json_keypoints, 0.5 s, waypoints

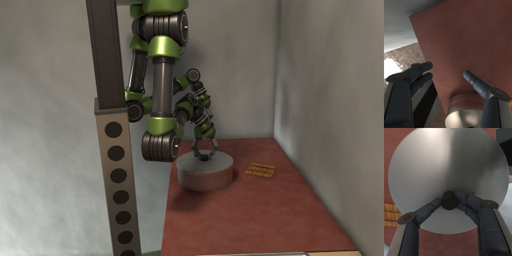R 246 -64 908, 0 3 -100, -90 44 1, 22, tips 0 -19 145, 12 20 146, -12 20 146. L 313 249 964, -14 11 -98, 81 -56 -18, 58, tips 0 38 145, 12 -37 147, -12 -37 147. Base. Camera -135 -1310 1448, 24 92 -30, 96 -26 -3
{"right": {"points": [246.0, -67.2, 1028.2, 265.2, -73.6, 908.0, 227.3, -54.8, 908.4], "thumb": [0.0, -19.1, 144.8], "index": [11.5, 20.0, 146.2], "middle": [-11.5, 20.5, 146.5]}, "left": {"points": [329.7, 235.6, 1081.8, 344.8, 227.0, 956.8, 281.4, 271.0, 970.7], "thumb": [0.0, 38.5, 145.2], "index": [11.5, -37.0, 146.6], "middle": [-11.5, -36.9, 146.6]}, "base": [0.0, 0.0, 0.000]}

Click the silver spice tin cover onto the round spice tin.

{"right": {"points": [245.4, -67.6, 1007.7, 257.5, -70.8, 887.6, 233.4, -58.8, 887.9], "thumb": [0.0, -3.7, 139.4], "index": [11.5, 8.2, 142.3], "middle": [-11.5, 6.6, 141.6]}, "left": {"points": [329.8, 235.4, 1081.7, 344.7, 226.8, 956.7, 281.5, 270.7, 970.6], "thumb": [0.0, 37.8, 145.2], "index": [11.5, -36.7, 146.7], "middle": [-11.5, -37.3, 146.6]}, "base": [0.7, 0.3, 0.000]}
